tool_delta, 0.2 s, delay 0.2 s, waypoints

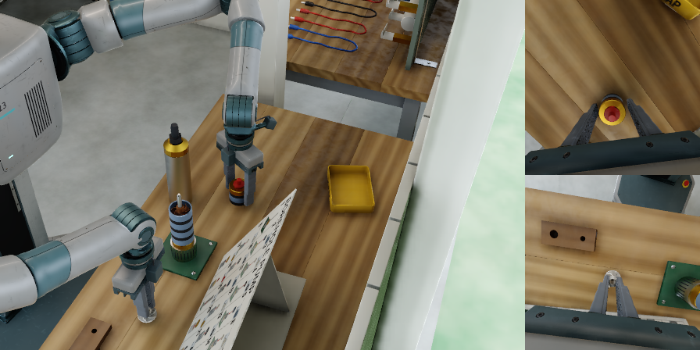R -222 1181 824, 0 100 0, 35 0 94, 16. L -31 1194 1189, 0 100 0, 63 0 -78, 67. Base. Camera 1221, 2 69 72, 100 -2 0

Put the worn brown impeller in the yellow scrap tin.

R501500451500500500485 L500499452500501500500 B500500500
